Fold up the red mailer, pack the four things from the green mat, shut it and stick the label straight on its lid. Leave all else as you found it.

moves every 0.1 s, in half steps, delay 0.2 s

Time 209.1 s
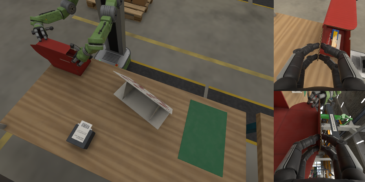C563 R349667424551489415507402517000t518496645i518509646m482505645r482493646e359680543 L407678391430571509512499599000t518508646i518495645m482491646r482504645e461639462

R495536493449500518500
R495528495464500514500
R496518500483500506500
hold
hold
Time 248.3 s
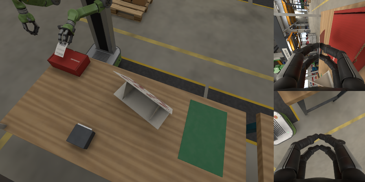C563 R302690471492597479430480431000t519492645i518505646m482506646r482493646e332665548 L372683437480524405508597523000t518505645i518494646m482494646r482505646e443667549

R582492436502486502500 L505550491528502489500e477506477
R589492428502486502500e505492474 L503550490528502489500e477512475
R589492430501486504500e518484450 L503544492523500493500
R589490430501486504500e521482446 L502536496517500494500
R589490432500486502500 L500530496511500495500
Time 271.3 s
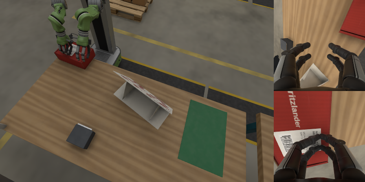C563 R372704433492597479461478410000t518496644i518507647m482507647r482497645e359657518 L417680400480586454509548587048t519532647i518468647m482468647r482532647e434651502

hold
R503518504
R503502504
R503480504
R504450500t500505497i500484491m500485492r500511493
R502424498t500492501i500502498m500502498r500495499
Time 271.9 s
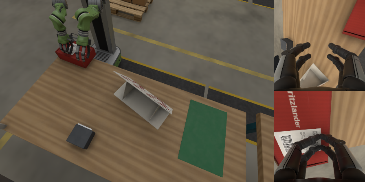C563 R373704435492598480462479410000t518496644i518506647m482507646r482496645e359658519 L417680400480586454509548587048t519532647i518468647m482468647r482532647e434651502

R500410496t500482502i500518500m500517500r500480501
R500402496t500481502i500522501m500521501r500477502
R501424494t500484501i500520501
R502466498
Rm500504500
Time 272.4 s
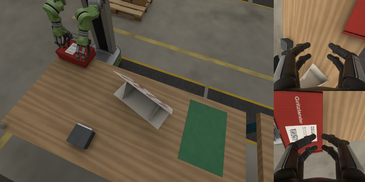C563 R372684435492598481462479410021t518480647i518518646m482518646r482482646e360647517 L417680401480586454509549587048t519532647i518468647m482468647r482532647e434651502

hold
hold
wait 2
R502502498 L504500502
hold
hold
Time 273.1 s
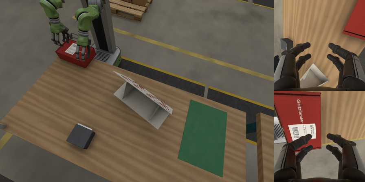C563 R372680435491598481462479410040t518472647i518528646m482528647r482472647e360644516 L417680400480586454509548587048t519532647i518468647m482468647r482532647e434651502

hold
R507516507t500504500i500496500m500496500r500504500
R510530515t500505500i500495500m500495500r500506500
R512538520t500505500m500495500
R510536517t500505500i500495500m500495500r500506500
R510538517t500505500i500495500m500495500r500506500
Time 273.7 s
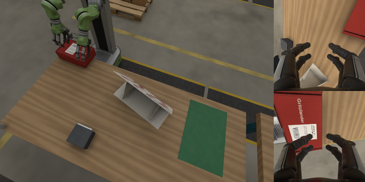C563 R373683436491598481462479410034t518475647i518526646m482525647r482475647e360646517 L417680401480586454509548587048t519532647i518468647m482468647r482532647e434651502

R510538517t500505500m500495500r500506500
R510536517t500505500i500495500m500494500r500506500
R510536517t500505500i500495500m500494500r500506500
R510536517t500505500m500494500r500506500
R510536517t500505500i500495500m500494500r500506500
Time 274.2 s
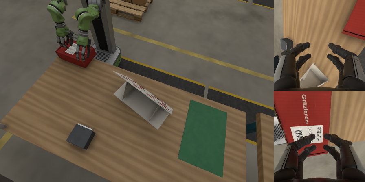C563 R375692441491598481462479410020t518483647i518519646m482518647r482483647e360653522 L417680401480586454509548587048t519532647i518468647m482468647r482532647e434651502

R509532511t500505500i500495500m500494500r500506500
R505528507t500505500m500494500r500506500
R502526502t500505500i500495500m500494500r500506500
R502526500t500505500i500495500m500494500
R502524500t500504500i500495500
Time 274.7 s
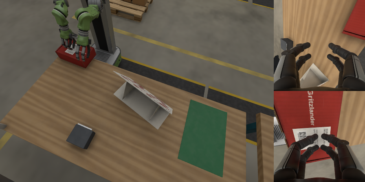C563 R376700444491598481462479410006t518491647i518512646m482510647r482492647e360658526 L417680401480586454509548587048t519532647i518468647m482468647r482532647e434651502

R502522498i500495500
R497520490t500502499i500497498m500494497r500505498
R493520477t500507497i500489495m500486493r500512495
R490518469t500512494i500482490m500479488r500518490 L502506496
R488518468t500513493i500480489m500477487r500520489
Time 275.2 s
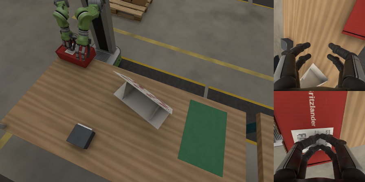C563 R376704444492598480462479410000t518496646i518509647m482508648r482495647e360659526 L417679401480586454509549587048t519532647i518468647m482468647r482532647e434651502

R488518470t500512494i500480490m500477488
R487518472
R487518472
R487518472
R488518470
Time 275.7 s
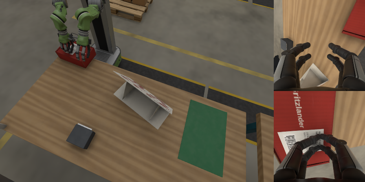C563 R374704436492598481462479410000t518498645i518508646m482506647r482496646e359656520 L417680401480586454509549587048t519532647i518468647m482468647r482532647e434651502

R488518470
R488518470
R488518470
R488520470
R487520472
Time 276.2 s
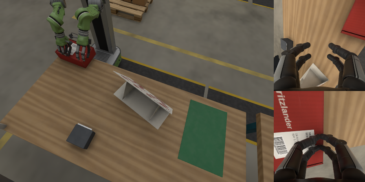C563 R370703429492598481462479410000t518498645i518508646m482506647r482496646e359653514 L417680401480586454509549587048t519532647i518468647m482468647r482532647e434651502

R487520472
R489520474
R494516485
R501502494
R504484500
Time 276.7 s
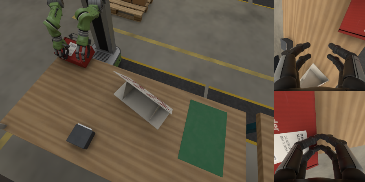C563 R367705422491598482462480410000t518497645i518508646m482506647r482496646e358649508 L417680401480586454509549587048t519532647i518468647m482468647r482532647e434651502

R504472502
R504472502
R507482507
R512490520
R518498536t500509496i500485493m500482491r500516493
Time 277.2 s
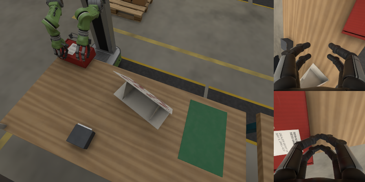C563 R367702422491598481462479410000t518497646i518508646m482506647r482496646e358647508 L417679401480586454509549587048t519532647i518468647m482468647r482532647e434651502

R522500549t500501499i500495498m500493497r500505498
R524502551t500500499i500496498m500494497r500504498
R517506538i500497498m500494497r500504498
R512514520m500494497
R505520507
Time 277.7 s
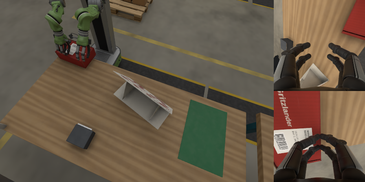C563 R371700431491598480462479410000t518496646i518508646m482507647r482495647e359652516 L417680401480586454509548587048t519532647i518468647m482468647r482532647e434651502

R504524500r500504498
R504526500
R504524500m500495497
Rt500506497i500489495m500487493r500510495
R502522500t500510495i500482491m500479489r500517491
